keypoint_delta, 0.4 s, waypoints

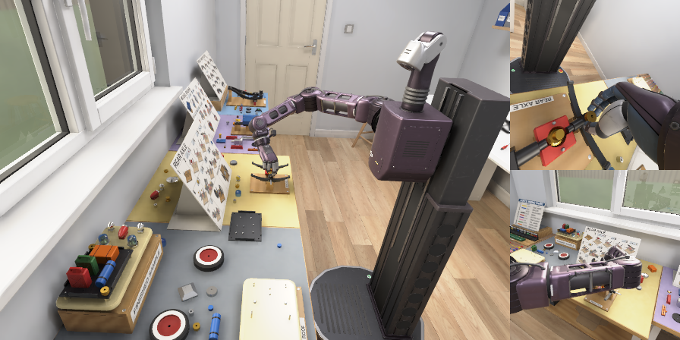R 84 641 1082, 0 100 -1, 49 -1 -87, 16, tips 13 24 105, 20 53 105, 5 53 105, -8 34 55, -18 33 50. Base. Camera 734, 2 50 86, 100 -3 0

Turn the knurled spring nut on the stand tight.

R501501499517500490482501514t501513496i499494498m499495498r500500497l501500497 B500500500
